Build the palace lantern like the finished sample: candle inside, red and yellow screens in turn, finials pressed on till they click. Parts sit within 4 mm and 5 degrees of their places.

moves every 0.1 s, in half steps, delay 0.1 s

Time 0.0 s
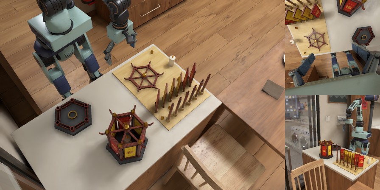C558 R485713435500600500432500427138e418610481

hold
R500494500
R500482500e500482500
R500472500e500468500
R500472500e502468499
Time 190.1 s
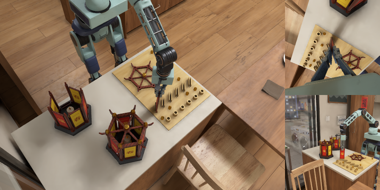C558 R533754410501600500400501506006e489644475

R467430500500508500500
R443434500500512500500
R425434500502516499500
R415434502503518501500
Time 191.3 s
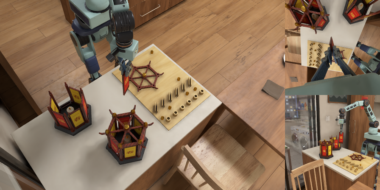C558 R489710410501600499407502537006e463616491

R407448500501520502500
R401456500500520500500
R394468501500520500500
R393480502501520502500
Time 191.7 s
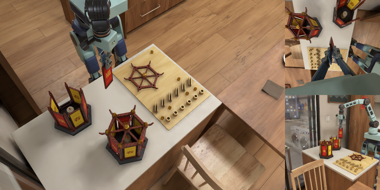C558 R469699410501600499414501550006e456612496

R392492500501518502500
R392498500501518502500
R390500501500518500500
R390500501500518500500
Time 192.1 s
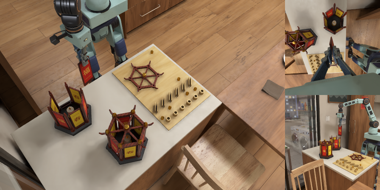C558 R445696410501600500422501562006e450611496

R392500500501518502500
R392502500499520503500
R402516502499518503500
R415534502500514500500
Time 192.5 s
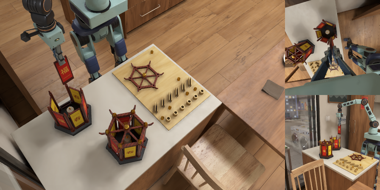C558 R421696410501600499431501573006e443612494

R440562499500510500500
R467586500
R487602501499502503500
R498606501
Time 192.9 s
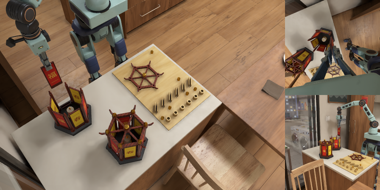C558 R407709410501600500437501578006e439616488

R502608499
R502606499
R500594500
R501576502
